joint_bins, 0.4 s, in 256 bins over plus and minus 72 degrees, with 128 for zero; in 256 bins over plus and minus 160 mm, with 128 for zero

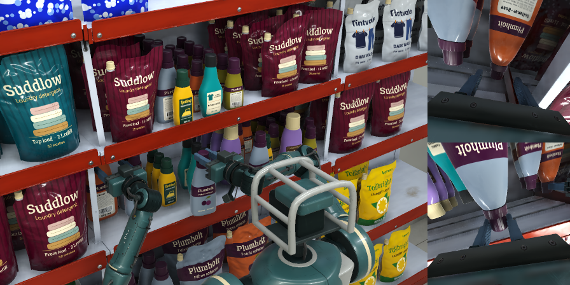R joints 118 12 -69 115 34 -103 80, 432 30 1275, 99 13 0, -13 99 1, 33. L joints 72 40 -22 117 22 -82 34, 550 282 1262, 100 7 5, -7 100 0, 68. Torso joints 283. Base. Camera -830 854 2121, 73 -50 -47, -56 -83 0

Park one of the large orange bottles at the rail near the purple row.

150 100 114 101 141 121 146 0 129 127 127 124 127 131 127 158 127 128 128 128
